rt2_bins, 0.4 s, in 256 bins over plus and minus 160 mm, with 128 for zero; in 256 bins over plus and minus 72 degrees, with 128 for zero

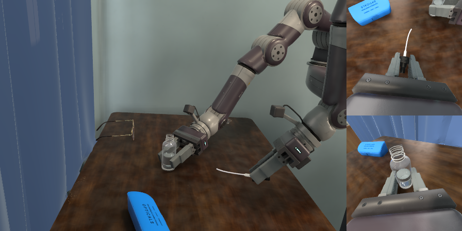R 613 112 30, 67 66 -34, 71 -71 0, 38. L 407 255 75, 67 -2 -74, -25 -95 -19, 25. Camera 636 869 432, -4 -94 -34, -100 2 5

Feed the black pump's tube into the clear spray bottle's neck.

0 128 128 128 128 128 128 163 150 109 166 162 130 85 198
